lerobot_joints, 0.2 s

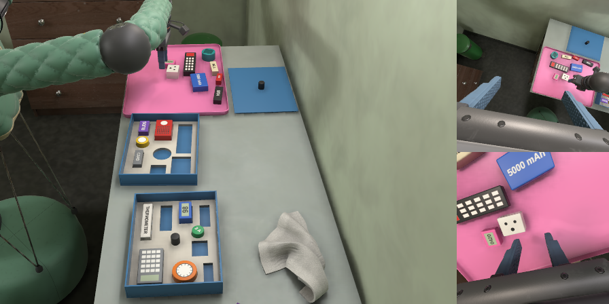R joints 109 20 -105 108 -76 77 96, 662 92 82, 0 0 -100, -20 -98 0, 43. L joints 137 68 -91 117 105 -103 50, 584 387 478, 43 0 -90, 0 -100 0, 110. Torso joints 545. Base. Camera 659 -1447 966, 12 75 -65, 99 -14 2
{"right_j1.pos": 108.7, "right_j2.pos": 19.9, "right_j3.pos": -105.2, "right_j4.pos": 108.0, "right_j5.pos": -76.0, "right_j6.pos": 76.6, "right_j7.pos": 95.6, "right_grip.pos": 39, "left_j1.pos": 137.2, "left_j2.pos": 68.3, "left_j3.pos": -91.4, "left_j4.pos": 116.9, "left_j5.pos": 105.3, "left_j6.pos": -102.8, "left_j7.pos": 50.1, "left_grip.pos": 100, "t1.pos": 545.2, "forward.pos": 0.0, "left.pos": 0.0, "turn_left.pos": 0.0}

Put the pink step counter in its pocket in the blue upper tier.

{"right_j1.pos": 108.0, "right_j2.pos": 14.4, "right_j3.pos": -104.9, "right_j4.pos": 102.9, "right_j5.pos": -75.4, "right_j6.pos": 76.3, "right_j7.pos": 96.5, "right_grip.pos": 39, "left_j1.pos": 137.2, "left_j2.pos": 68.4, "left_j3.pos": -91.4, "left_j4.pos": 117.1, "left_j5.pos": 105.2, "left_j6.pos": -102.7, "left_j7.pos": 50.2, "left_grip.pos": 100, "t1.pos": 546.8, "forward.pos": 0.0, "left.pos": 0.0, "turn_left.pos": 0.0}
